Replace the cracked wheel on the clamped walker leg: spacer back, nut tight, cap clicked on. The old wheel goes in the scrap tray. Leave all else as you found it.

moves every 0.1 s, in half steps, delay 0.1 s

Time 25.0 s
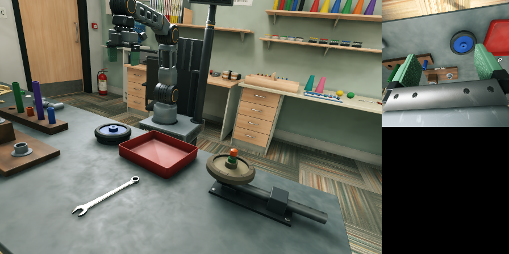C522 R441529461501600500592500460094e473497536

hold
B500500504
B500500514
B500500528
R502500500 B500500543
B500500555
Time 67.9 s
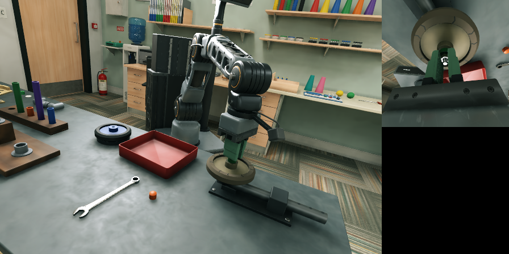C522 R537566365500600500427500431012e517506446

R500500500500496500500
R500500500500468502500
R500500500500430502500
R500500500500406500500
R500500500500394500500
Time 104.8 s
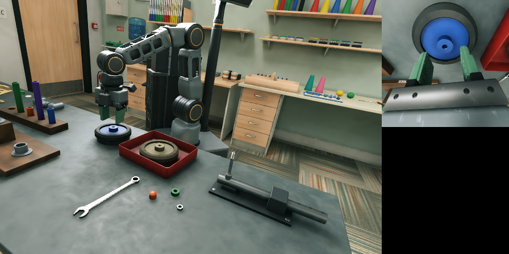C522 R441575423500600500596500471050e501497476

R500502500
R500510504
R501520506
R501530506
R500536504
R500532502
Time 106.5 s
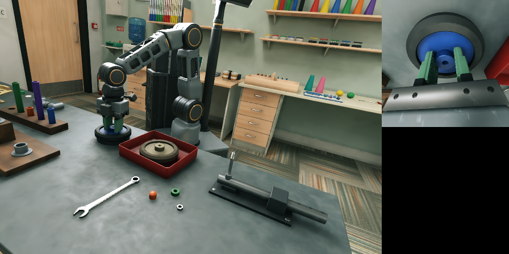C522 R442584424500600500596500471031e499497475

hold
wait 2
R500486500
R500468500
R500438498500496500500
R504412498502492500500
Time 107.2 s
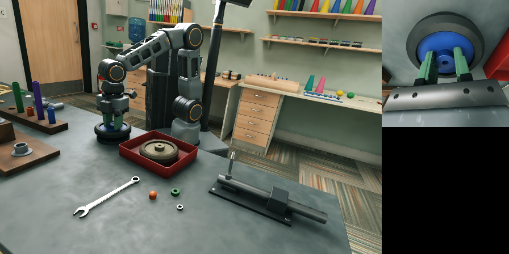C522 R441579424500600500596500471031e500497476

R515396490502488500500
R528396481500486500500
R551414466500486500500
R571436454500488500500
R587462444500488500500
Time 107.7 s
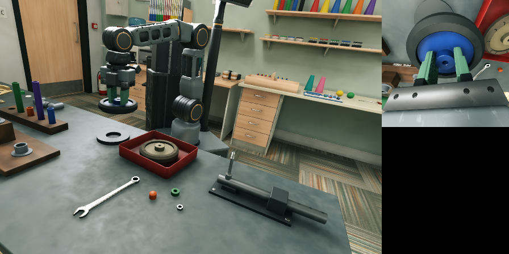C522 R450555419500600501598501482031e506496481

R594484441500486498500
R596496439498486498500
R596500439498488498500
R596500439500488498500
R598502437500486500500
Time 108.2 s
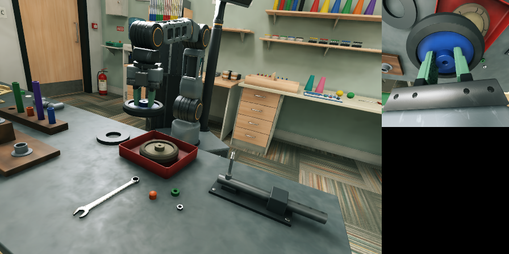C522 R475551403500600500600500494031e508496482

R598502437500486500500
R598502439500486498500
R596502437498488498500
R598502437498488498500
R598502437500486498500
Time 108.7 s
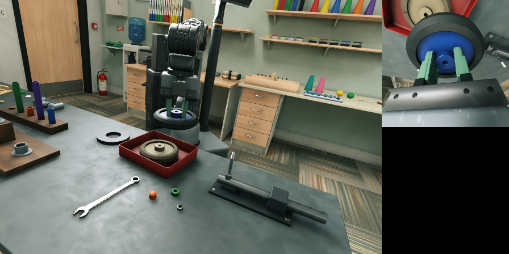C522 R501551387500600500600500506031e507497473

R598502437500486498500
R598502437500488500500
R596504439500488500500
R592506442498488498500
R583508447498488498500
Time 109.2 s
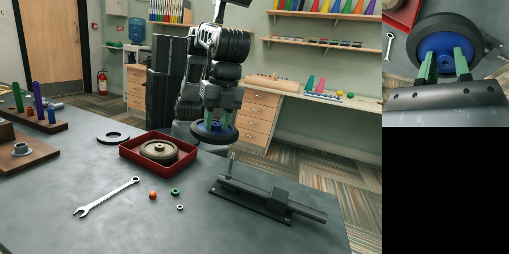C522 R524551373499600501599500517031e512501456

R556512464500492500500
R530518479500496500500
R511512491
hold
hold
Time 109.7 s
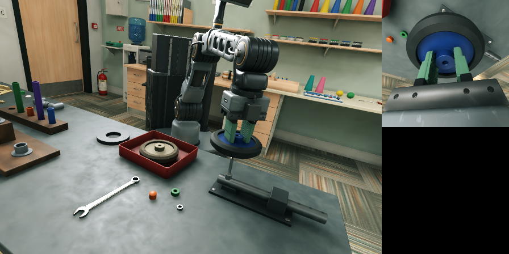C522 R537554365500600501597500523031e517505447

R500500500
R500502500
R500506500
R500510500
R500514502500498500500
R498516502
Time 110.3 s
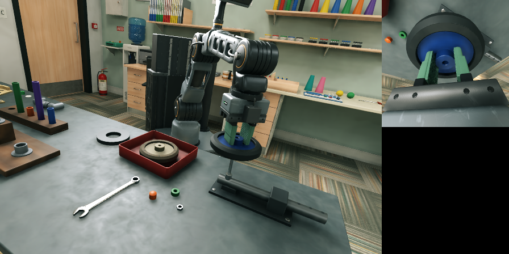C522 R537556365500600500597500523031e517505447

R500526500
R500536500
R500544500
R500542500
R500542500
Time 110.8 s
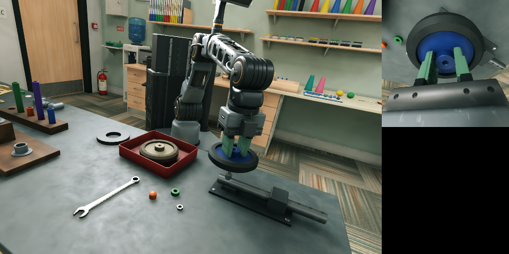C522 R537565365500600500597500524031e517506446

R500538500
R500528502
R500516500
R500508500
hold
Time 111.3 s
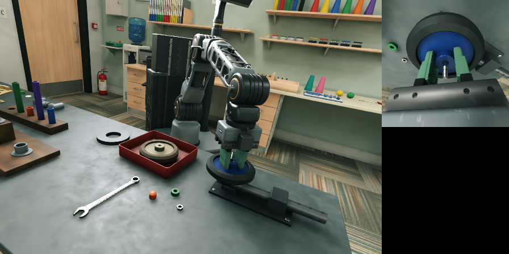C522 R537572365500600500597500524031e517506445

hold
R500500500
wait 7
R500500500500500500515
hold
hold
hold
hold
hold
